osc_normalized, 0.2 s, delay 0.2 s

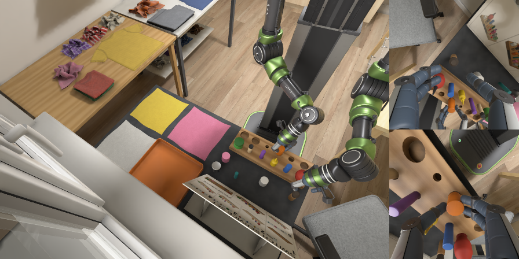R 381 25 72, 1 3 -100, -77 64 1, 24, tips 0 -20 145, 12 20 147, -12 20 146. L 560 140 163, 0 -1 -100, 50 -87 1, 47, tips 0 33 146, 12 -32 146, -12 -32 147. Base. Camera 933 -79 1000, -43 -29 -85, -46 88 -7

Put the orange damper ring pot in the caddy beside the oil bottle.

[-0.001, 0.001, -0.023, 0.000, 0.000, 0.000, 0.86, 0.000, 0.000, 0.000, 0.000, 0.000, 0.000, 0.000, 0.000, 0.000, 0.000, 0.000, 0.000, 0.000, 0.000, 0.000, 0.26, 0.000, 0.000, 0.000, 0.000, 0.000, 0.000, 0.000, 0.000, 0.000, 0.000, 0.000, 0.000]
